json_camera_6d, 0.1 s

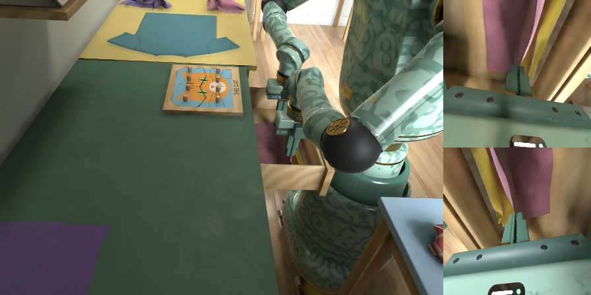R 187 -101 1059, -5 76 65, -100 -3 -5, 2. L 191 10 927, -6 77 64, 100 2 6, 2. Base. Camera 1307, 5 -76 -65
{"right": {"position": [0.187, -0.101, 1.059], "rotation": [0.019, 0.649, -0.761, -0.998, -0.029, -0.050], "gripper": 0.002}, "left": {"position": [0.191, 0.010, 0.927], "rotation": [-0.036, -0.641, 0.767, 0.998, 0.020, 0.063], "gripper": 0.002}, "base": [0.000, 0.000, 0.000]}

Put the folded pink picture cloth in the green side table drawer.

{"right": {"position": [0.194, -0.096, 1.064], "rotation": [0.019, 0.649, -0.761, -0.998, -0.029, -0.050], "gripper": 0.005}, "left": {"position": [0.197, 0.015, 0.931], "rotation": [-0.029, -0.640, 0.767, 0.998, 0.024, 0.058], "gripper": 0.004}, "base": [0.000, 0.000, 0.000]}
